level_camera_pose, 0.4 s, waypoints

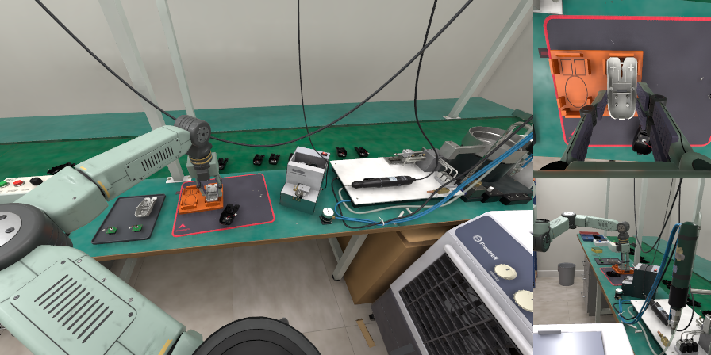R -194 489 491, -1 99 11, 98 -1 18, 43. Base. Camera 507, 0 66 75, 100 0 0
R451622373499599511598499518043 B500500500

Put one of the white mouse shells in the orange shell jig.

R451623373499599511598499518060
